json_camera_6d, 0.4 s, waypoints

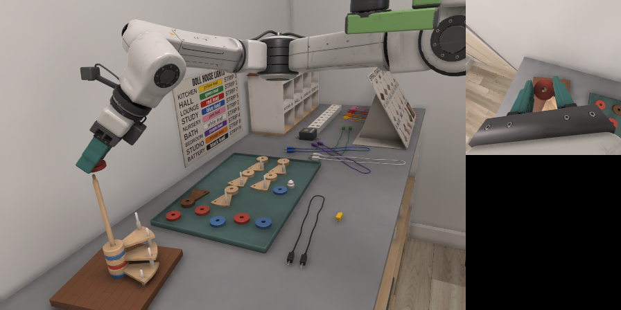R -264 7 640, -62 71 32, 4 -38 92, 40. Base. Camera 509, -10 -92 -38
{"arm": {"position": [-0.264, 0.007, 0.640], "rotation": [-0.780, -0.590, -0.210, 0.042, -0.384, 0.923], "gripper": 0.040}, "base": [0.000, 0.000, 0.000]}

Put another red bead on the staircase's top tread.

{"arm": {"position": [-0.259, 0.113, 0.681], "rotation": [-0.781, -0.589, -0.209, 0.042, -0.383, 0.923], "gripper": 0.031}, "base": [0.000, 0.000, 0.000]}
